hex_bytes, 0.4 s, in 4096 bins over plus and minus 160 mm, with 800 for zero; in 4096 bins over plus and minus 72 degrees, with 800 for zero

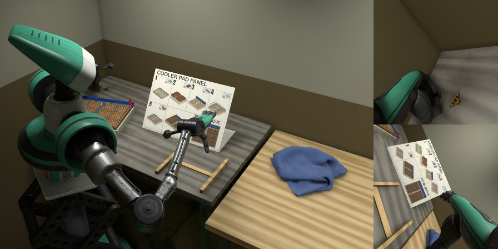R 78 892 1250, 44 86 24, 3 -28 96, 96, tips 15 -33 109, 21 127 110, 4 128 111, -12 128 107, -30 122 87. L -531 1098 2029, 0 100 1, 30 1 -96, 3, tips 17 -32 107, 19 -56 109, 6 -44 74, -10 -40 66, -22 -39 59. Base. Camera 1923, 0 56 83, 100 1 0

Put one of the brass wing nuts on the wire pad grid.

80080080080080080000080080080080080080080080080080080080080080080080380B7DD800800800FFF80A7A07DB81884F7D57FE7F77C98018017C480C8007D4800800800
